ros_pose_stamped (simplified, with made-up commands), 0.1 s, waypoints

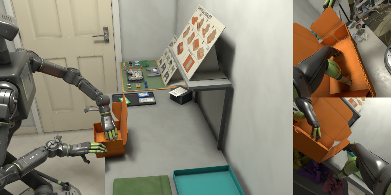R 384 -191 827, 56 2 -83, 83 9 56, 93, tips 16 2 125, 20 106 121, 4 113 118, -12 116 117, -28 112 97. L 454 6 774, 1 -2 -100, -18 98 -3, 96, tips 15 12 123, 21 -101 126, 5 -101 124, -13 -105 122, -28 -103 103. Base. Camera 476 -1337 1850, 13 85 -52, 99 -16 -1
right_pose: {position: {x: 0.3841, y: -0.1906, z: 0.8271}, orientation: {x: 0.645, y: 0.706, z: 0.204, w: 0.208}}
right_gripper: {position: 0.0931}
right_thumb: {thumb_x: 0.0157, thumb_y: 0.0015, thumb_z: 0.1246}
right_index: {index_x: 0.0200, index_y: 0.1059, index_z: 0.1208}
right_middle: {middle_x: 0.0042, middle_y: 0.1134, middle_z: 0.1183}
right_ring: {ring_x: -0.0121, ring_y: 0.1156, ring_z: 0.1167}
right_little: {little_x: -0.0282, little_y: 0.1123, little_z: 0.0966}
left_pose: {position: {x: 0.4542, y: 0.0060, z: 0.7741}, orientation: {x: -0.091, y: 0.996, z: -0.013, w: 0.006}}
left_gripper: {position: 0.0960}
left_thumb: {thumb_x: 0.0154, thumb_y: 0.0122, thumb_z: 0.1230}
left_index: {index_x: 0.0209, index_y: -0.1012, index_z: 0.1257}
left_middle: {middle_x: 0.0049, middle_y: -0.1013, middle_z: 0.1236}
left_ring: {ring_x: -0.0125, ring_y: -0.1047, ring_z: 0.1217}
left_little: {little_x: -0.0282, little_y: -0.1033, little_z: 0.1029}
base: {forward: 0.0000, left: 0.0000, turn_left: 0.000}

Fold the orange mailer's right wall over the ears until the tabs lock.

right_pose: {position: {x: 0.3990, y: -0.1645, z: 0.8440}, orientation: {x: 0.540, y: 0.775, z: 0.247, w: 0.216}}
right_gripper: {position: 0.0643}
right_thumb: {thumb_x: 0.0160, thumb_y: 0.0188, thumb_z: 0.1259}
right_index: {index_x: 0.0208, index_y: 0.0904, index_z: 0.1274}
right_middle: {middle_x: 0.0042, middle_y: 0.0984, middle_z: 0.1257}
right_ring: {ring_x: -0.0121, ring_y: 0.1026, ring_z: 0.1213}
right_little: {little_x: -0.0282, little_y: 0.1014, little_z: 0.1040}
left_pose: {position: {x: 0.4505, y: 0.0113, z: 0.7561}, orientation: {x: -0.091, y: 0.996, z: -0.001, w: -0.002}}
left_thumb: {thumb_x: 0.0152, thumb_y: 0.0096, thumb_z: 0.1242}
left_index: {index_x: 0.0210, index_y: -0.1027, index_z: 0.1254}
left_middle: {middle_x: 0.0038, middle_y: -0.1036, middle_z: 0.1254}
left_ring: {ring_x: -0.0124, ring_y: -0.1043, ring_z: 0.1217}
left_little: {little_x: -0.0280, little_y: -0.1027, little_z: 0.1031}
base: {forward: 0.0001, left: -0.0001, turn_left: 0.000}
